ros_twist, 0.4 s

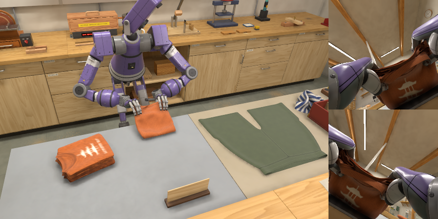R 517 -67 871, 93 16 -32, 32 2 95, 2, tips 13 42 122, 19 58 125, 5 59 125, -13 54 122. L 517 70 872, 94 -15 -32, -32 1 -95, 2, tips 16 -39 124, 22 -56 126, 3 -55 125, -13 -50 122. Base. Camera 1627 -324 1721, -76 28 -58, 33 94 2

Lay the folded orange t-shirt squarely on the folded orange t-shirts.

right_twist: {linear: {x: 0.024, y: 0.001, z: 0.058}, angular: {x: 0.00, y: 0.36, z: -0.02}}
right_gripper: {position: 0.000}
right_thumb: {thumb_x: 0.000, thumb_y: 0.000, thumb_z: 0.000}
right_index: {index_x: 0.000, index_y: 0.000, index_z: 0.000}
right_middle: {middle_x: 0.000, middle_y: 0.000, middle_z: 0.000}
right_ring: {ring_x: 0.000, ring_y: 0.000, ring_z: 0.000}
left_twist: {linear: {x: 0.026, y: 0.001, z: 0.057}, angular: {x: 0.00, y: 0.34, z: -0.03}}
left_gripper: {position: 0.000}
left_thumb: {thumb_x: 0.000, thumb_y: 0.000, thumb_z: 0.000}
left_index: {index_x: 0.000, index_y: 0.000, index_z: 0.000}
left_middle: {middle_x: 0.000, middle_y: 0.000, middle_z: 0.000}
left_ring: {ring_x: 0.000, ring_y: 0.000, ring_z: 0.000}
cmd_vel: {linear: {x: 0.000, y: 0.000}, angular: {z: 0.000}}
